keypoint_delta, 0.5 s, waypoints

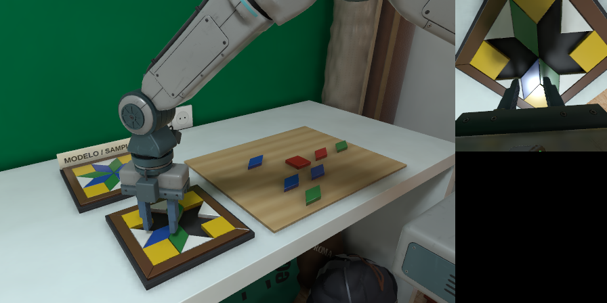R -127 377 489, 0 100 0, 99 0 -17, 40. Base. Camera 418, 0 42 91, 100 0 0

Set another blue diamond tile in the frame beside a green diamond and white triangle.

R586464560495501501505501500 B500500500
